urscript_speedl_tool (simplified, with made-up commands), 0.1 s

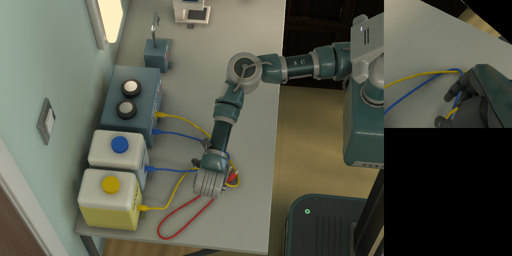R -44 1641 920, -56 63 54, 83 39 40, 14, tips 15 26 125, 15 67 125, 6 44 74, -10 41 66, -21 39 60. Base. Camera 1736, -4 85 53, 100 4 0

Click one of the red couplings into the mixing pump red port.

speedl(in_tool([-0.006, 0.032, -0.035, -0.89, 0.10, 0.47]), a=5)
rq_move(219)
set_thumb([0.000, 0.000, 0.000])
set_index([0.000, 0.000, 0.000])
set_middle([0.000, 0.000, 0.000])
set_ring([0.000, 0.000, 0.000])
set_little([0.000, 0.000, 0.000])
set_base([0.000, 0.000, 0.00])
